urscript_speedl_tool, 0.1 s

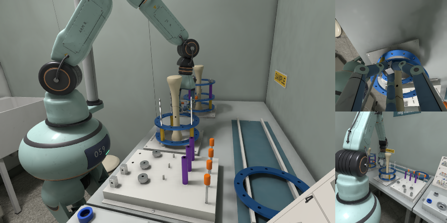R 48 256 773, -13 99 -4, 43 3 -90, 13, tips 0 -17 146, 11 5 145, -13 7 146. Base. Camera 349, -2 33 94, 100 6 0

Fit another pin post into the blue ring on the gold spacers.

speedl(in_tool([0.000, 0.000, 0.000, 0.00, 0.00, 0.00]), a=5)
rq_move(228)
set_thumb([0.000, -0.033, 0.008])
set_index([0.022, 0.016, 0.002])
set_middle([-0.030, 0.021, 0.006])
set_base([0.000, 0.000, 0.00])
